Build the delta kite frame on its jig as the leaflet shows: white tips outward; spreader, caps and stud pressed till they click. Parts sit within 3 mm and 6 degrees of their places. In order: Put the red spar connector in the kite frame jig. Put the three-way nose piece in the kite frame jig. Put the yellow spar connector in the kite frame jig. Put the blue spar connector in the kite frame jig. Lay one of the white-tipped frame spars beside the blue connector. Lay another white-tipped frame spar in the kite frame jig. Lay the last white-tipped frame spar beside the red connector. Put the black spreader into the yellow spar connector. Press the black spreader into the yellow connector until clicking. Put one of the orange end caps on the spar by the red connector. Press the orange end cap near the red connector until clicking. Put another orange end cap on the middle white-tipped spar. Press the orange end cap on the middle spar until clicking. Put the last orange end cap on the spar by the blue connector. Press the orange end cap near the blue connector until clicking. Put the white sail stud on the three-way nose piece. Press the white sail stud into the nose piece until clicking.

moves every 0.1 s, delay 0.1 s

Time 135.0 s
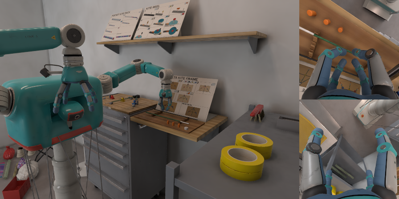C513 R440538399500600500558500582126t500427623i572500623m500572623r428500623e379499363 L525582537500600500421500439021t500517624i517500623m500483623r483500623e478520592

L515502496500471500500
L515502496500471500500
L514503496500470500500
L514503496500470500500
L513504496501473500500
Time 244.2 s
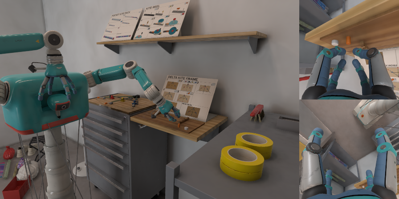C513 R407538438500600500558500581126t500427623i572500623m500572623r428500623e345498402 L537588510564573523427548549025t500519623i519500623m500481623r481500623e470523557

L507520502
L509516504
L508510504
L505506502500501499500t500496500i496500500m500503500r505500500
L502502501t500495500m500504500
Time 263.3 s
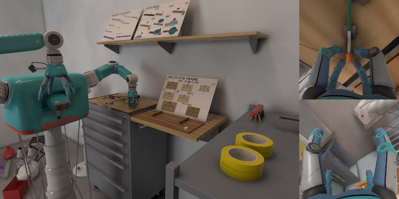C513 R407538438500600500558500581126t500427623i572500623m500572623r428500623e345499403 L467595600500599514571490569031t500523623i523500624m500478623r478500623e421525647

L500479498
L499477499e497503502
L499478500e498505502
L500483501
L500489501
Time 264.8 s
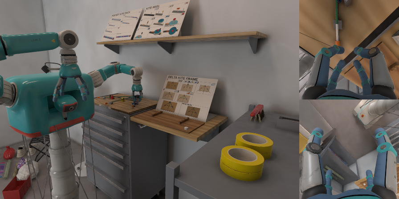C513 R426538432500600500554500584126t500427623i572500623m500572623r428500623e367498393 L477582597499599514567490573031t500523623i523500624m500478623r477500623e427526642

B557503530
R502499501 B549503524
B539504515
R494497502 L496498502500500499500 B526504503
hold
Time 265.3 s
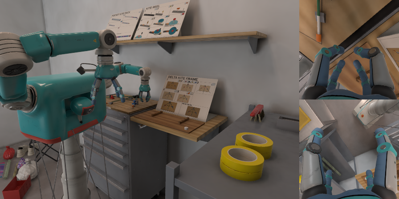C513 R461538426500600500542500591126t500427623i572500623m500572623r428500623e406498380 L490582596497599514557490581031t500523623i523500624m500478623r477500623e434526635

hold
hold
hold
hold
hold
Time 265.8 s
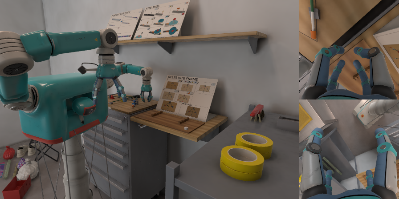C513 R461538424501600500544500590126t500427623i572500623m500572623r428500623e406498379 L493582594498599514559490580031t500523623i523500624m500478623r477500623e439526633

hold
hold
hold
hold
L502497503t500501500i501500499m500498500r499500500 B500500500
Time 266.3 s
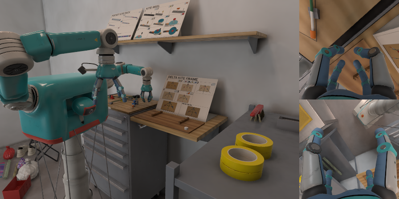C513 R461538424500600500544500590126t500427623i572500623m500572623r428500623e406498379 L493582594498599514559490580031t500523623i523500624m500478623r477500623e439526633

L505495507
L511494510500499500500m500499500
L519494507500497500500
L526496491499493499500
L530498475498489498500
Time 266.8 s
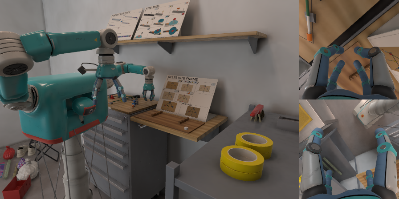C513 R461538424500600500544500590126t500427623i572500623m500572623r428500623e406498379 L498580597498599514557490581034t500524623i524500623m500476623r477500623e441525632

L531501465498487498500
L530502459497486498500
L528502456497487498500
L526502454498488498500
L525502454498489498500
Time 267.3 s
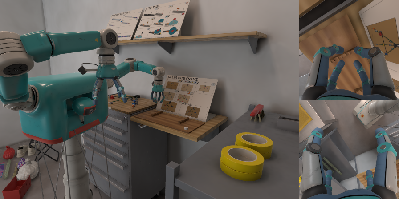C513 R461538424500600500544500590126t500427623i572500623m500572623r428500623e406498379 L515581578498600509537493593034t500524623i524500623m500476623r477500623e464518622

L525503454498490498500e536488466
L524503454498491499500e535490463
L524502453498491499500e532494462
L523503453498492499500
L523503454498492498500
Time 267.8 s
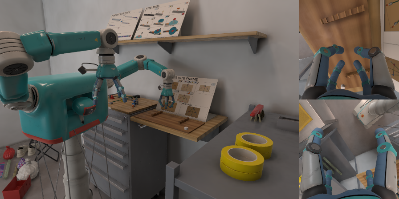C513 R461538424500600500544500590126t500427623i572500623m500572623r428500623e406498379 L529583552498600505518495598034t500524623i524500623m500476623r477500623e484513603

L522504454498492499500
L522504453498493499500
L522504453499494499500
L522504453499494499500
L520504455498494499500
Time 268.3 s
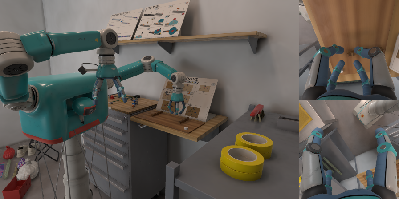C513 R461538424500600500544500590126t500427623i572500623m500572623r428500623e406498379 L542586526499600503504497600034t500524623i524500623m500476623r477500623e498515579

L518504460498494499500
L515502467499495499500
L511502474499497499500
L507501482499498499500
L504500490
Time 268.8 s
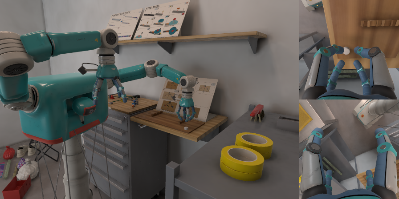C513 R461538424500600500544500590126t500427623i572500623m500572623r428500623e406498379 L552588506500600500494500600034t500524623i524500623m500476623r477500623e503522558

L502498496500499500500
L500498499
hold
hold
L498500501
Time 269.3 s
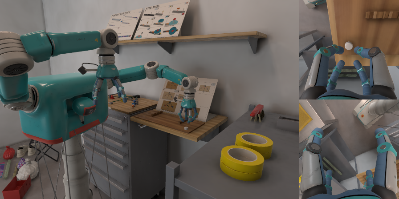C513 R461538424500600500544500590126t500427623i572500623m500572623r428500623e406498379 L554589503499600500493500600034t500524623i524500623m500476623r477500623e504523554

L497502500
hold
hold
hold
L498501501
L498505501
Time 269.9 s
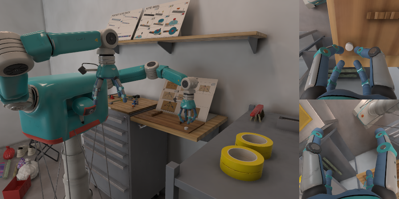C513 R461538424500600500544500590126t500427623i572500623m500572623r428500623e406498379 L553590503500600500493500600034t500524623i524500623m500476623r477500623e504523554

L499511502
L499515501
L499515501
L499513501500501499500
L499510501
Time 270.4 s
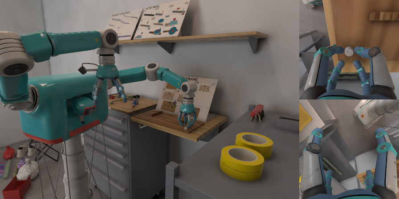C513 R461538424500600500544500590126t500427623i572500623m500572623r428500623e406498379 L553596503500600500493500600034t500524623i524500623m500476623r477500623e504526554

L499507501
L499503500
hold
hold
Lt500495500i497500500m500504500r504500500
Li496500500m500505500r505500500
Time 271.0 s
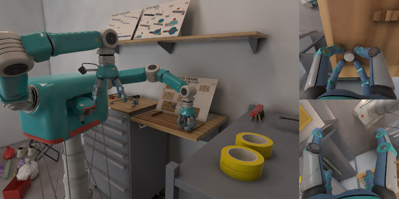C513 R461538424500600500544500590126t500427623i572500623m500572623r428500623e406498379 L553600503500600500494500600034t500524623i524500623m500476623r477500623e505528554

Lt500495500m500505500r505500500
Lt500495500i496500500m500505500r505500500
Lt500495500i496500500m500505500r505500500
Lt500495500i496500500m500505500r506500500
Lt500499500i496500501m500501500r506500500
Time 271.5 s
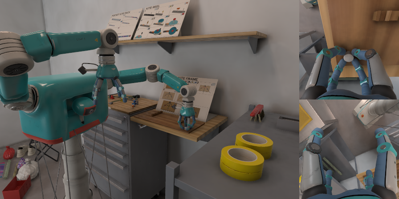C513 R461538424500600500544500590126t500427623i572500623m500572623r428500623e406498379 L553600503500600500494500600020t500516624i519500623m500482623r483500623e505528554

Li495500500r501500499
Lt500494497i494500497m500508496r507500496
Lt500489495i489500493m500514493r513500493
L499498501t500486493i484500490m500519490r518500490
L499495500i485500492m500518491
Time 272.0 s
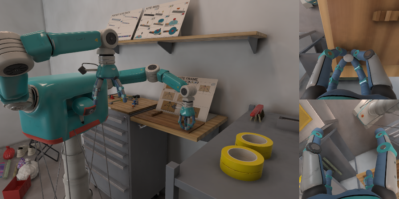C513 R461538424500600500544500590126t500427623i572500623m500572623r428500623e406498379 L553600503500600500494500600017t500514623i516500623m500484623r486500623e505528554

L499491500t500488494
L499487500
L499482501
L499477501
L499473500
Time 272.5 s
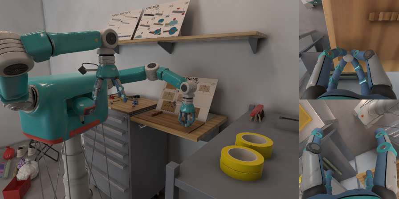C513 R461538424500600500544500590126t500427623i572500623m500572623r428500623e406498379 L553594503500600500494500600016t500514623i516500622m500484623r486500623e504525555

L500473500
L500476500
L499483501
L499489501
L499493500
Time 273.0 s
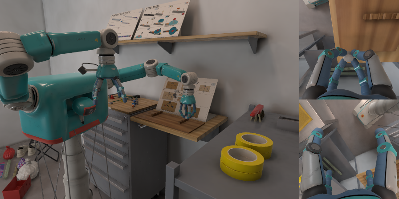C513 R461538424500600500544500590126t500427623i572500623m500572623r428500623e406498379 L553583503500600500494500600016t500514623i516500622m500484623r486500623e503520555

hold
hold
hold
L499499501 B499500500
B490500500
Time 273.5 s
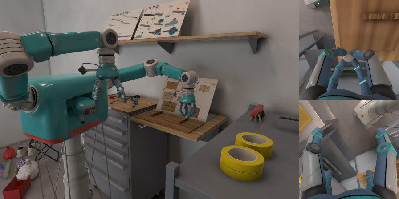C513 R461538424500600500544500590126t500427623i572500623m500572623r428500623e406498379 L553582503500600500494500600016t500514623i516500622m500484623r486500623e503519555

B477500501
B469500502
B471500503
B482500503
hold
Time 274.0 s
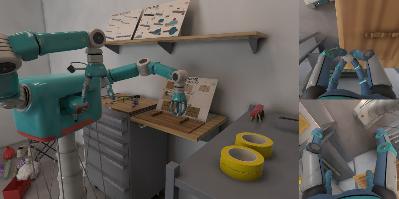C513 R448537430501600500544500590126t500427623i572500623m500572623r428500623e395498384 L540581509501600500494500600016t500514623i516500622m500484623r486500623e493519560

hold
hold
hold
hold
hold
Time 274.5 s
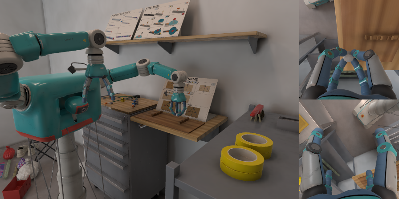C513 R449538430501600500544500590126t500427623i572500623m500572623r428500623e395498384 L540582510501600500493500600016t500514623i516500622m500484623r486500623e491519562

hold
hold
hold
L497498505 B500500500
L496498510
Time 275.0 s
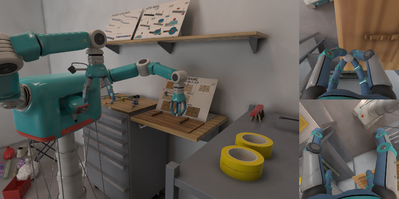C513 R449538430500600500544500590126t500427623i572500623m500572623r428500623e395498384 L541582510500600500493500600016t500514623i516500622m500484623r486500623e491519562

L493496518
L489494526
L485493535
L482493542
L481493547
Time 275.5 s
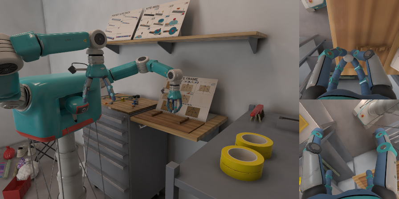C513 R449538430500600500544500590126t500427623i572500623m500572623r428500623e395498384 L535580524501600500493500600016t500514623i516500622m500484623r486500623e489516575

L480493549
L479494551
L479495551
L479495551
L479495551
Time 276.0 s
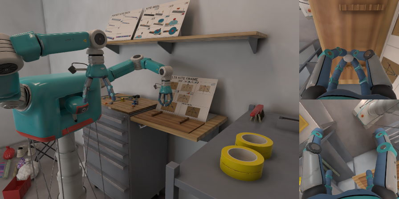C513 R449538430500600500544500590126t500427623i572500623m500572623r428500623e395498384 L524578551501600500493500600016t500514623i516500622m500484623r486500623e478513601

L479495551
L479496552
L479497551t500487493m499517492
L479497551
L479497550
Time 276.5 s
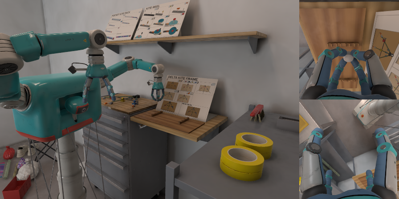C513 R449538430500600500544500590126t500427623i572500623m500572623r428500623e395498384 L513576579501600500493500600016t500514623i516500622m500484623r486500623e459516623

L479497551
L480497551
L480498551m499517491e462514518
L479498551e463515515
L479498550e464514512
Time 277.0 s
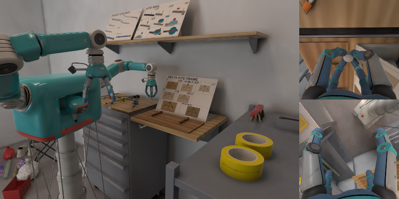C513 R449538430500600500544500590126t500427623i572500623m500572623r428500623e395498384 L501576607501600500493500600016t500514623i516500622m500484623r486500623e437522636

L479499550
L480499551
L480499551
L480500551m499517491r516499491e476509503
L479500551i486499493m499517491e480508502
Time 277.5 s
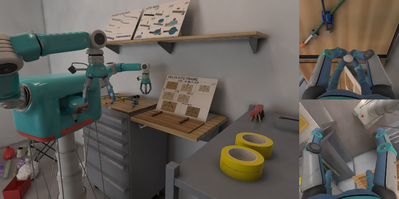C513 R449538430500600500544500590126t500427623i572500623m500572623r428500623e395498384 L490576634501600500493500600016t500514623i516500622m500484623r486500623e419527640

L479501551i486499493m499517491r516499491e481495499
L480500551i486499493m499517491e487493499
L480500550i486499493m499517491e492499500
L480502550500499500500m499517491r516499491e495501500
L480503551i486499493m499517491r516499492e499502500
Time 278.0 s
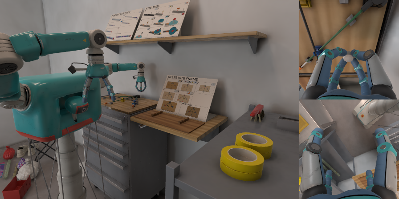C513 R449538430500600500544500590126t500427623i572500623m500572623r428500623e395498384 L478577662501600500493500600016t500514623i516500622m500484623r486500623e410528640

L481502548i486499493m499517491r516499492e502501500
L482503544i486499493m499517491r516499492e507500501
L485503537i486499493m499517491r516499491e509501501
L488502529i486499493m499517491r516499491e509502501
L492501520i486499493m499517491r516499491
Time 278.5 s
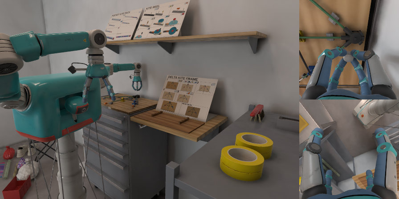C513 R449538430500600500544500590126t500427623i572500623m500572623r428500623e395498384 L469579685501600500492501600016t500514623i516500622m500484623r486500623e412528640

L495500512i486499493m499517491
L497499506i486499493m498517491r516499492
Li486499493m498517491r516499492
L500499500i486499493m498517491r516499492
Li486499493m498517491r516499491
